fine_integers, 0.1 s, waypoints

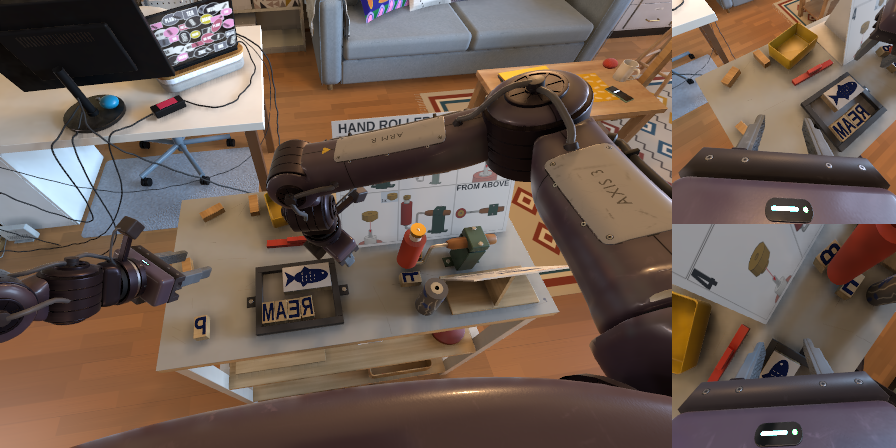R 460 -62 86, 14 -24 -96, -82 -58 3, 55. L 443 223 137, 51 -43 -74, -64 -77 0, 54. Base. Head -8 56. Camera 126 -8 695, 55 -8 -83, -14 -99 0
46034,-6184,8606,26376,-13571,3587,5462,44326,22268,13689,25593,-9299,9807,5364,0,0,0,-1402,9763

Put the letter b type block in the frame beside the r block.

46449,-6780,8745,24959,-15772,3130,5462,44345,22225,13703,25602,-9306,9809,5364,13,34,1,-1355,9765
